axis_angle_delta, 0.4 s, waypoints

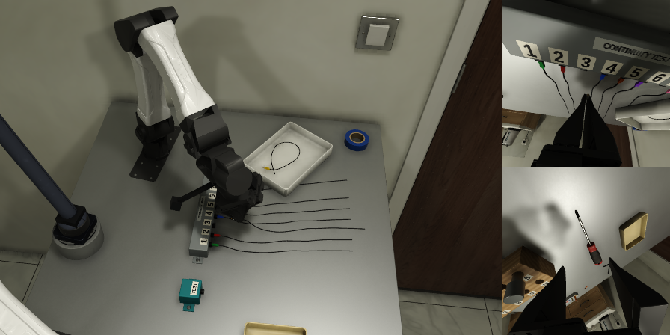R 346 -338 118, 40 28 -87, 10 93 34, 75. L 324 123 40, 51 8 -86, -15 99 0, 4. Camera 486 -525 948, -14 65 -74, 97 24 3

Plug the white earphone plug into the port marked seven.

left position: -0.9 6.0 -0.1; rotation: -0.41 0.46 -0.79 0.7; gripper: 0.0
